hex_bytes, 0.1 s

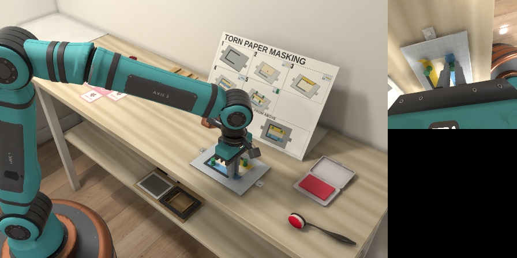R 85 779 769, 0 100 0, -68 0 -73, 12. Camera 808, -2 63 78, 100 4 0

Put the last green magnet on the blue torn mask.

8057FB8037F7801800BCB
